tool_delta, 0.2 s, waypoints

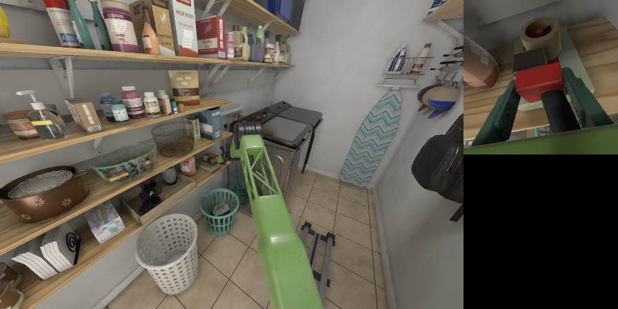R -152 683 1156, -71 49 51, 59 0 81, 60. Base. Camera 782, 0 48 88, 100 0 0

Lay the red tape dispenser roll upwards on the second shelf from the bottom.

R471479393500500500490 B500500500
